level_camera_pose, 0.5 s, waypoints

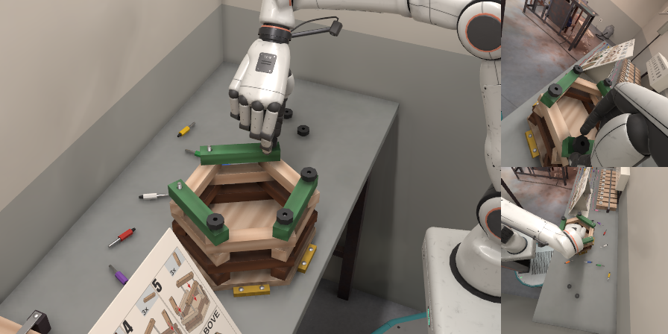R 43 788 1003, 0 100 0, -31 0 -95, 20, tips 22 37 176, 21 95 178, 9 62 104, -14 56 92, -30 56 84. Base. Camera 969, 0 65 76, 100 0 0
R511697501500600500469500405020t500500500i500500500m500500500r500500500l500500500 B500500500

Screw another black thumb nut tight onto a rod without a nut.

R510697501500600500464500407012t500504500i500493500m500500502r500501502
